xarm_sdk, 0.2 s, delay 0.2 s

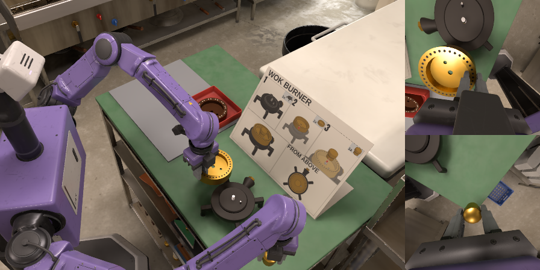R 631 -300 149, 1 0 -100, 95 -30 1, 39. L 495 -6 124, -2 -1 -100, -85 -53 2, 16. Base. Camera 408 -650 1056, 9 64 -76, 99 -14 0
right.set_servo_cartesian([631.2, -300.2, 149.3, 179.7, -0.2, 72.3])
right.set_gripper_position(351)
left.set_servo_cartesian([495.3, -6.4, 124.1, 179.1, 0.2, -58.0])
left.set_gripper_position(148)
base.move(0.0, 0.0, 0.0)

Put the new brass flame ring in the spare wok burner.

right.set_servo_cartesian([630.3, -300.1, 150.5, 179.7, -0.2, 72.3])
right.set_gripper_position(3)
left.set_servo_cartesian([534.0, -91.2, 126.4, 179.9, -0.3, -70.7])
left.set_gripper_position(2)
